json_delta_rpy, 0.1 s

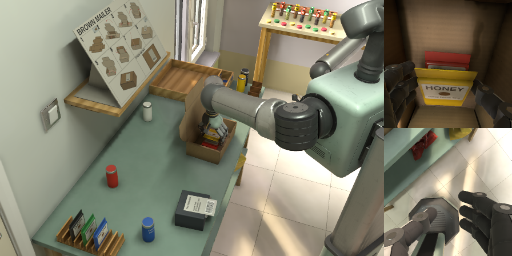R 371 -202 974, 26 1 -97, 0 -100 -1, 31, tips 0 -25 145, 23 24 147, 0 24 147, -23 23 147. L 636 40 855, 8 -12 -99, 86 52 0, 70, tips 0 41 147, 23 -54 147, 0 -47 147, -23 -55 147. Base. Camera -415 946 2023, 62 -47 -63, -57 -82 4

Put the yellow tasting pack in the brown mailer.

{"left": {"position": {"x": -0.1, "y": 0.6, "z": -3.8}, "rotation": {"roll": 0.5, "pitch": 0.2, "yaw": 0.0}, "grip": 0.44}}
